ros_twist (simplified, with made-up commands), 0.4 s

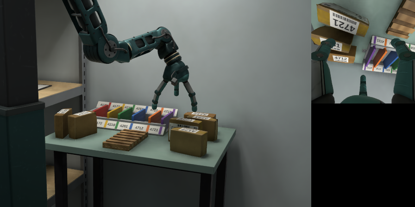R 541 -101 134, 20 12 -97, -2 99 12, 148, tips 0 -82 153, 72 41 152, -72 41 152. Base. Camera -704 -906 455, 79 57 -22, 59 -81 2

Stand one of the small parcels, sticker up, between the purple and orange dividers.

twist: {linear: {x: -0.007, y: -0.117, z: 0.000}, angular: {x: 0.01, y: -0.05, z: -0.65}}
gripper: {position: 0.148}
thumb: {thumb_x: 0.000, thumb_y: 0.000, thumb_z: 0.000}
index: {index_x: 0.000, index_y: 0.000, index_z: 0.000}
middle: {middle_x: 0.000, middle_y: 0.000, middle_z: 0.000}
cmd_vel: {linear: {x: 0.000, y: 0.000}, angular: {z: 0.000}}
